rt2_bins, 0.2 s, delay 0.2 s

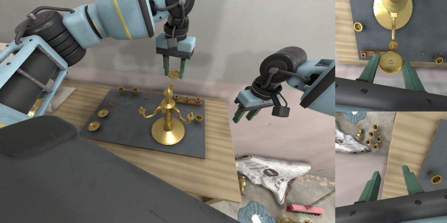R 542 -92 127, -1 0 -100, -63 78 0, 45. L 547 188 232, 0 0 -100, -8 100 0, 46. Base. Head 26 50. Camera 171 33 496, 58 28 -76, 43 -90 0

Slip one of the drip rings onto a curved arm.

0 128 128 128 128 128 128 151 124 128 127 128 128 128 175 128 128 128 128 128
